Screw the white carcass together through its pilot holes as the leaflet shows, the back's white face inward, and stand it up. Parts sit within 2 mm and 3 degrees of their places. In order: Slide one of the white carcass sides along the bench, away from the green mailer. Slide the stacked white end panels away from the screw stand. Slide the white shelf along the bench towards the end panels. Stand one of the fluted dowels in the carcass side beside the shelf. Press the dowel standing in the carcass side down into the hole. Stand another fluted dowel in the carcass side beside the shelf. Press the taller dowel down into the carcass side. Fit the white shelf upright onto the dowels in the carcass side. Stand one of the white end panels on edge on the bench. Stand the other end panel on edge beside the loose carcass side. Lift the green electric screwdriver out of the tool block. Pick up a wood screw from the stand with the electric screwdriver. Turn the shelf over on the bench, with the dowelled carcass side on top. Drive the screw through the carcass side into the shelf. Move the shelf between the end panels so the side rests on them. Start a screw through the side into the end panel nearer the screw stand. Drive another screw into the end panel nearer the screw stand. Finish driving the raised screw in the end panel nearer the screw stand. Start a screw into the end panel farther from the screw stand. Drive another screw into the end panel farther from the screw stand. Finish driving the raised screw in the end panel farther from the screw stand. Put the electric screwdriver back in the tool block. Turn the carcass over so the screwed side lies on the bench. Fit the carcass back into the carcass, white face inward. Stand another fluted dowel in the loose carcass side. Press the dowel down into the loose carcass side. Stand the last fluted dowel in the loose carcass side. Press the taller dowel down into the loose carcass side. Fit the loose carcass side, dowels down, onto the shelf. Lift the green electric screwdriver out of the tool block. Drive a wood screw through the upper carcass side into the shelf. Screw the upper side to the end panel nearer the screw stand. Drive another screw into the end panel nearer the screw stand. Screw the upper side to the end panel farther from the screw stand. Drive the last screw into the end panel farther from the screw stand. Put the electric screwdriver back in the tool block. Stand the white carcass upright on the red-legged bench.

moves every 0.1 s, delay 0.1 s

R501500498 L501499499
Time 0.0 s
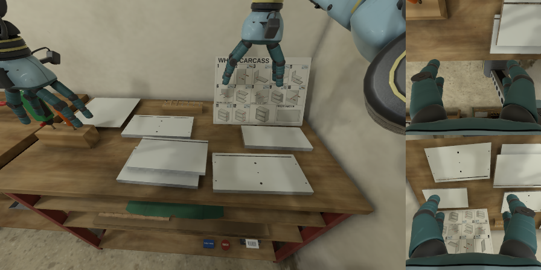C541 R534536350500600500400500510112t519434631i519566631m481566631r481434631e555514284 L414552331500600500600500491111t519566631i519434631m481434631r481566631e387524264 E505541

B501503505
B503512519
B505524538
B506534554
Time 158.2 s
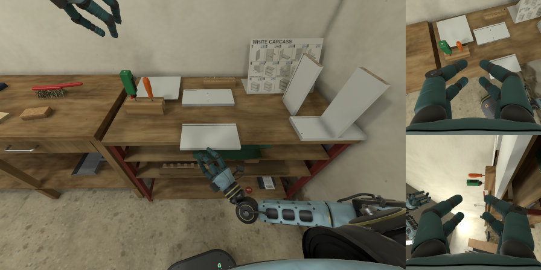C548 R505619333444481581488598515036t519474631i519526631m481525631r481474631e605598274 L445524366516579559596500473019t519518631i519482631m481482631r481518631e418535282 E484548

R510517512489538496500
R509515512490533495500e459532484
R507511510492528495500e462525490
R505509509494523495500
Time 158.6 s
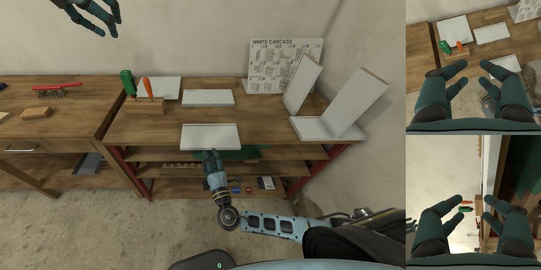C548 R509625337480494598495600506036t519474631i519526631m481525631r481474631e594610266 L445524366516579559596500473019t519518631i519482631m481482631r481518631e418535282 E484548

R504506506495517496500
R503504505497512497500
R502502502498507499500
hold
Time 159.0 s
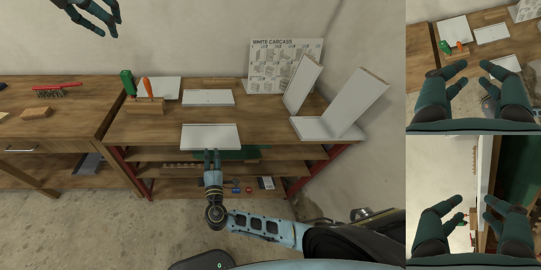C548 R511627339498499600500600501036t519474631i519526631m481525631r481474631e585615264 L445524366517579559596500473019t519518631i519482631m481482631r481518631e418535282 E484548

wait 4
R500499500
R500499501
hold
hold
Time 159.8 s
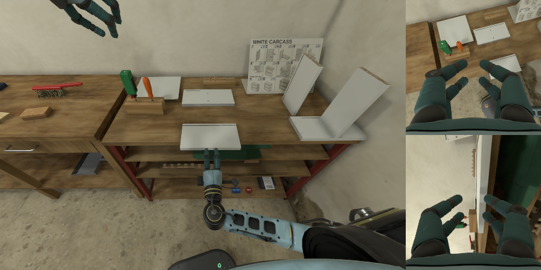C548 R511627340500500600500600500036t519474631i519526631m481525631r481474631e584616264 L445524366517579559596500473019t519518631i519482631m481482631r481518631e418535282 E484548

hold
hold
R500503503
R500507507
R500511513
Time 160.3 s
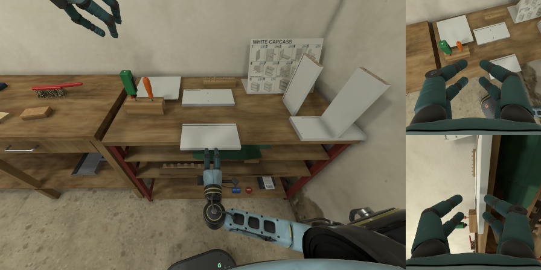C548 R511628341500500600500600500036t519474631i519526631m481525631r481474631e584616264 L445524366517579559596500473019t519518631i519482631m481482631r481518631e418535282 E484548

R500513518
R500513522
R500511524
R501507526
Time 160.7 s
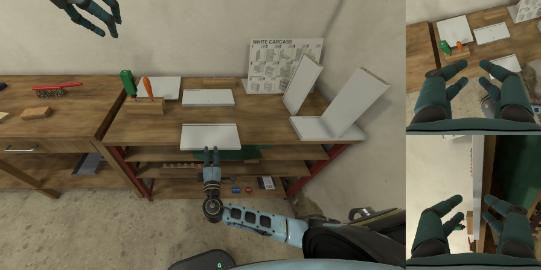C548 R511632346500499600500600501036t519474631i519526631m481525631r481474631e582616266 L445524366516579559596500473019t519518631i519482631m481482631r481518631e418535282 E484548

R500503527
R500501527499500500500
R500500525
R500499522
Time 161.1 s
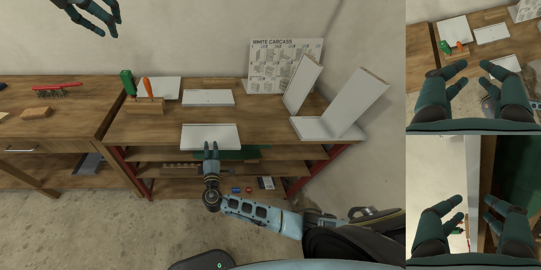C548 R511633355500500600500600500036t519474631i519526631m481525631r481474631e580616270 L445524366516579559596500473019t519518631i519482631m481482631r481518631e418535282 E484548

R500499518
R500499512
hold
hold
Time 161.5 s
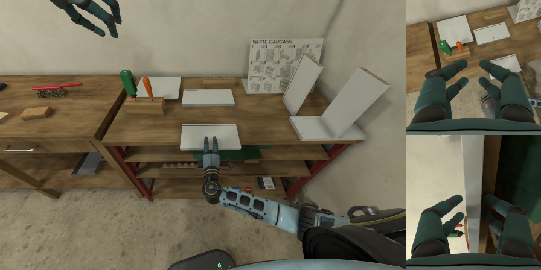C548 R511633361500500600500600500036t519474631i519526631m481525631r481474631e578615273 L445524365517579559596500473019t519518631i519482631m481482631r481518631e418535282 E484548

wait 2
Rt500505500i500496500m500495500r500504500
hold
Rt500505500i500496500m500495500r500505500
Rt500505500i500496500m500495500r500504500
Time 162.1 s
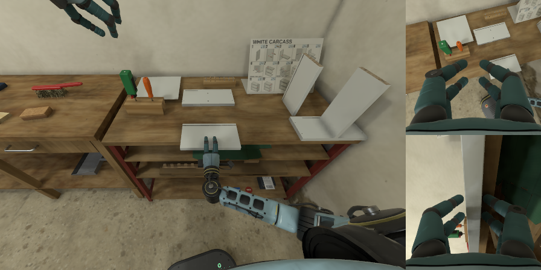C548 R511633361500500600500600500031t519477631i519524631m481523631r481476631e578615273 L445524365517579559596500473019t519518631i519482631m481482631r481518631e418535282 E484548

Rt500505500i500496500m500495500r500504500
Rt500505500i500496500m500495500r500504500
Rt500505500i500496500m500495500r500504500
Rt500505500i500496500m500495500r500504500
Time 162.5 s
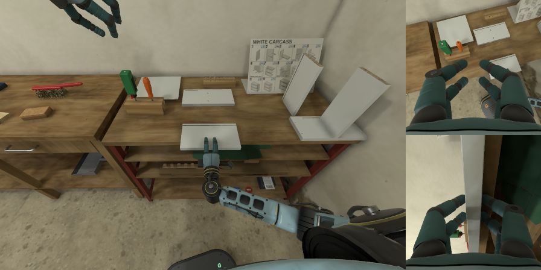C548 R511633361500500600500600500021t519483631i519520631m481517631r481481631e578615273 L445524365517579559596500473019t519518631i519482631m481482631r481518631e418535282 E484548

Rt500501500i500496500m500499500r500504500
Ri500496500r500504500
Rt500499499i500501500r500504500
Rt500518492i500477489m500474487r500523489
Rt500533480i500458469m500455466r500542469
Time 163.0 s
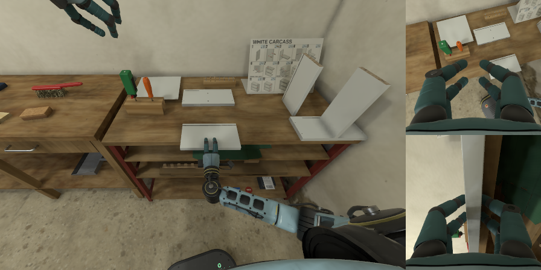C548 R511633361500500600500600500016t519484631i519516631m481516632r481485631e578615273 L445524366517579559596500473019t519518631i519482631m481482631r481518631e418535282 E484548

Rt500540469i500449448m500448445r500550448
Rt500539470i500450449
Rm500449446
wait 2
R501495497
R501490496
R504481497501500502500
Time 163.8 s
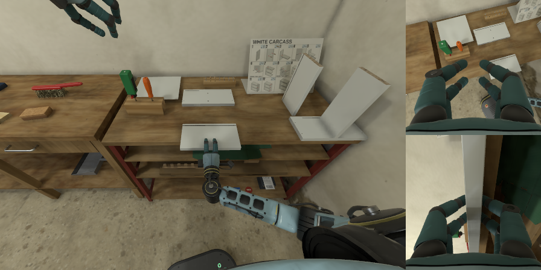C548 R511633361500501600500600499010t519487630i519514630m481514631r481487630e578615273 L445524365517579559596500473019t519518631i519482631m481482631r481518631e418535282 E484548

R508472500501500504500
R518463508501500510500
R527457517501500516500
R536453526501500523500t500537472
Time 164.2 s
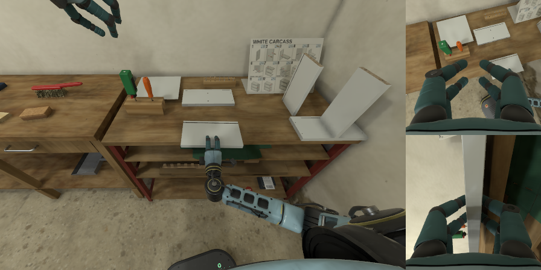C548 R513627361500501600497600499010t519488630i519514630m481514631r481487630e581614272 L445524365517579559596500473019t519518631i519482631m481482631r481518631e418535281 E484548

R540453531501500528500
R540456533501499531500
R539461533501499532500
R537466533501500533500
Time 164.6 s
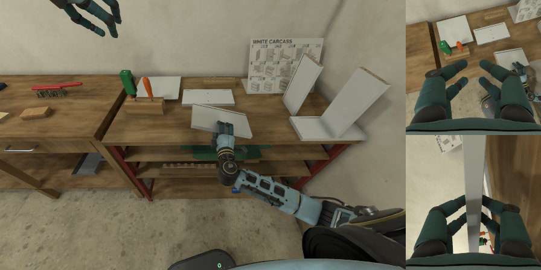C548 R525613370499501600470595499010t519488630i519514630m481514631r481487630e590609274 L445524365517579559596500473019t519518631i519482631m481482631r481518631e418535281 E484548

R535470533501500534500
R533474534501500534500
R532478534500500534500
R530481535500500534500
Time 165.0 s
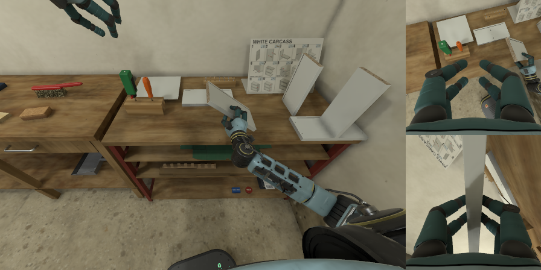C548 R536604381498501600438579498010t519488629i519514630m481514631r481487630e595606276 L445524365517579559596500473019t519518631i519482631m481482631r481518631e418535281 E484548

R528484535500500534500e497498509
R525487536500500533500
R523490536500500533500
R520493536500500532500
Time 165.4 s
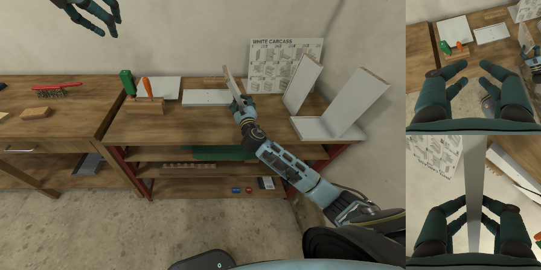C548 R545599392498500600414551498010t519488629i519514630m481514631r481487630e595604278 L445524365516579559596500473019t519518631i519482631m481482631r481518631e418535281 E484548

R517495535500500530500
R514497533500500526500
R512497532500500523500
R509498529500500518500
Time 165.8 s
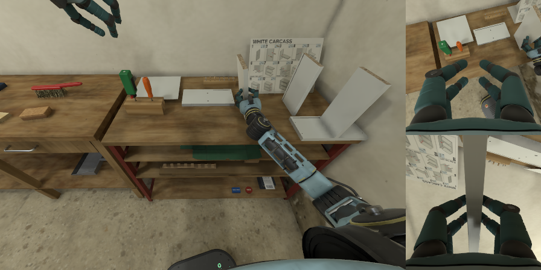C548 R551597404497500600402520498010t519488629i519514630m481514631r481487630e590605282 L445524365516579559596500473019t519518631i519482631m481482631r481518631e418535281 E484548

R507498527500500514500
R505499522500500509500
R503499517500500506500
R501499510
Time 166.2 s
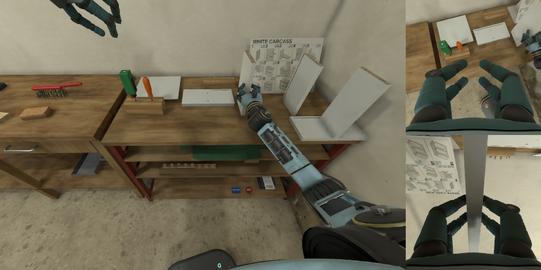C548 R554597413497500600400503497010t519488629i519514630m481514631r481487630e585605287 L445524365516579559596500473019t519518631i519482631m481482631r481518631e418535281 E484548

Rt499537473i500451448r500548448
hold
hold
hold
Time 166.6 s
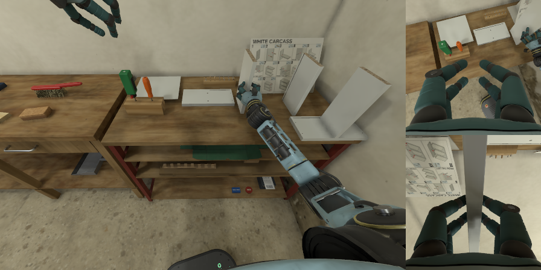C548 R555597416497500600400500497010t518488629i519514630m481514631r481487630e583604289 L445524365516579559596500473019t519518631i519482631m481482631r481518631e418535281 E484548

hold
hold
R499497498
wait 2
R499500498502499500500
R499504498
R499507499
R499508499502499499500
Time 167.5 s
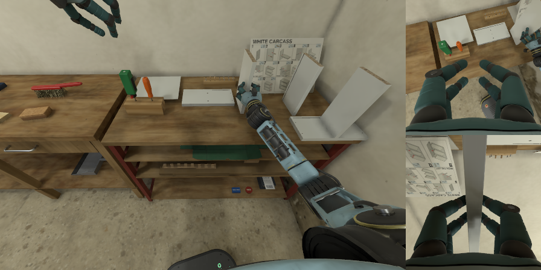C548 R555598416497500600400500497010t518488629i519514630m481514631r481487630e583605289 L445524365516579559596500473019t519518631i519482631m481482631r481518631e418535281 E484548

R499508499
R499508498
hold
hold
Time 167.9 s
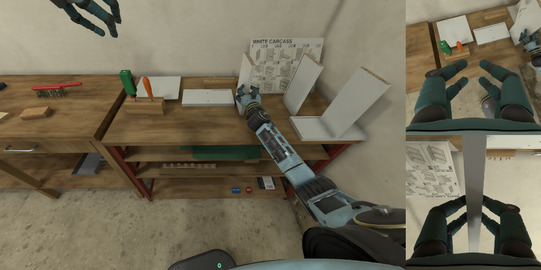C548 R555601416496499600400501496010t518488629i519514630m481514631r481487630e581607288 L445524365516579559596500473019t519518631i519482631m481482631r481518631e418535281 E484548

Rt500537474
hold
hold
R500498498500500500500t500521490i500467480m500466479r500532479
Rt499500500i500499500m500501500r500501500
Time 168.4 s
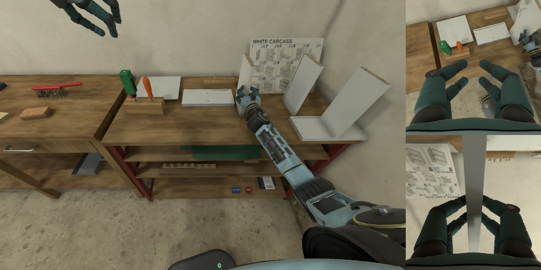C548 R554602416496499600400501496010t519488630i519514630m481514631r481487630e580607288 L445524365516579559596500473019t519518631i519482631m481482631r481518631e418535281 E484548

Rt500498500i500502500m500502500r500498500
Rt500496500i500504500m500504500r500496500
Rt500490500i500510500m500510500r500489500
Rt500487500i500512500m500512499r500487500
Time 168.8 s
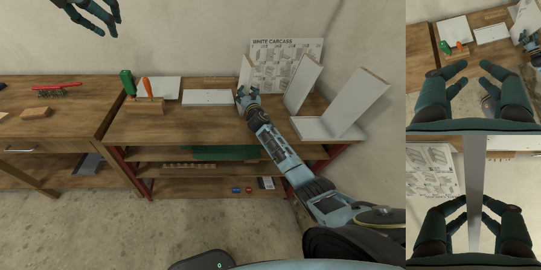C548 R555602416496499600400501496018t519484630i519518630m481518631r481483631e580607288 L445524365516579559596500473019t519518631i519482631m481482631r481518631e418535281 E484548

R499500499t500490501i500508501m500509500r500490501
Rt500496501i500504500m500504500r500495500
Rr500499500
hold
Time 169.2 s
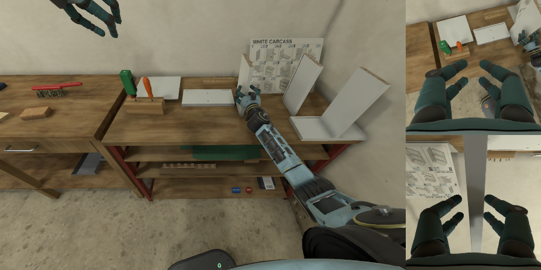C548 R555602416496499600400501496038t519473631i519527631m481527631r481473631e580607288 L445524365516579559596500473019t519518631i519482631m481482631r481518631e418535281 E484548

hold
hold
R500499493 L496506494
R500499487 L493514489
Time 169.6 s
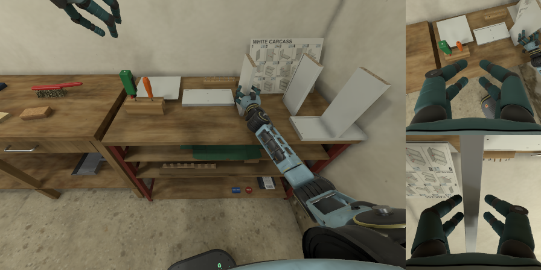C548 R555602416496499600400501496038t519473631i519527631m481527631r481473631e580607288 L445524365516579559596500473019t519518631i519482631m481482631r481518631e418535282 E484548

R501499478 L487526482e476531496
R500498471 L483535475e471542493
R501500463500499500500 L477545469e463550485
R500501457500497500500 L473551464e456549474
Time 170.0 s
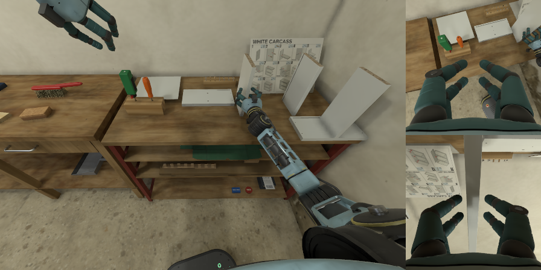C548 R555602410496499600400501496038t519473631i519527631m481527631r481473631e583608284 L441532360516579559596500473019t519518631i519482631m481482631r481518631e412542280 E484548

R500505450500493500500 L469556460e451547463
R500507444500488500500 L467559457
R502509436500484500500 L465559456
R504508430500482501500 L464559455
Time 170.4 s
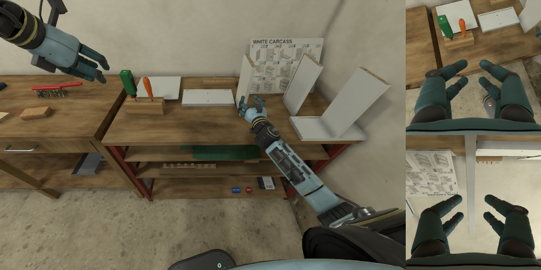C548 R555604395488500599401501488038t519473631i519527631m481527631r481473631e592609272 L432549349516579560596500473019t519518631i519482631m481482631r481518631e397558271 E484548

R506506426500482501500 L462556456
R509503424500483501500 L461554456
R510500425501486500500 L460550457
R511498428501488500500 L461546459
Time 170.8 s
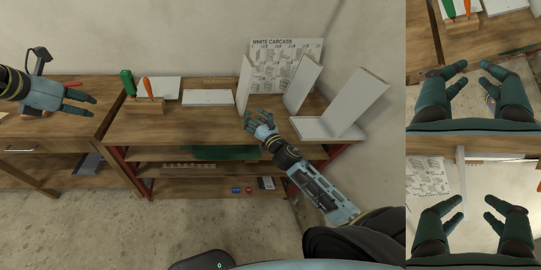C548 R556606373470500595405500470038t519473631i519527631m481527631r481473631e603605253 L420567336516579560596500473019t519518631i519482631m481482631r481518631e385570252 E484548

R512497435501490500500 L464540463
R512497443500492500500 L467535468
R511497453500493500500 L473528474
R509498462500495500500 L478522479
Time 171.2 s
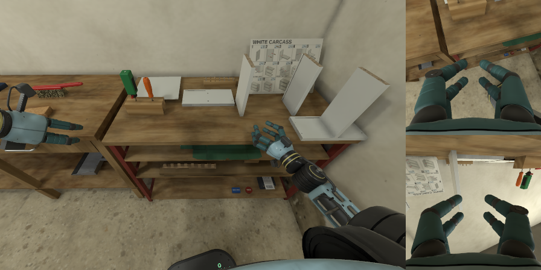C548 R559605353460500592408500460038t519473631i519527631m481527631r481473631e604599232 L408580326517579559596500473019t519518631i519482631m481482631r481518631e378571230 E484548

R507499472501496500500 L484516484
R505499480 L488511488
R503499487 L493506492
hold
